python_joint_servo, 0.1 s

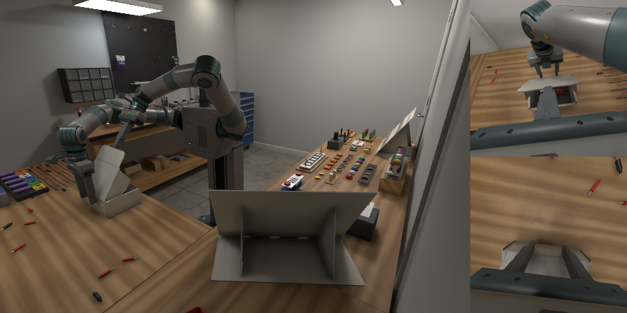R joints 107 0 -117 48 -59 83 43, 760 -8 68, 0 0 -100, -2 -100 0, 71. L joints 136 15 -110 114 -93 71 98, 606 -4 246, 65 -1 -76, -2 -100 0, 0. Torso joints 586. Base. Camera 1106 977 569, -75 -55 -36, -58 81 -1
right.servo_j([1.871, 0.000, -2.038, 0.830, -1.036, 1.447, 0.747])
right.gripper.move(0.071)
left.servo_j([2.372, 0.258, -1.911, 1.986, -1.627, 1.234, 1.706])
left.gripper.move(0.000)
torso.move(0.586)
base.move(0.000, 0.000, 0.000)

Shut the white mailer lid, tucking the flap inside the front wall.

right.servo_j([1.870, -0.001, -2.038, 0.826, -1.035, 1.449, 0.744])
left.servo_j([2.361, 0.239, -1.937, 2.127, -1.756, 1.240, 1.900])
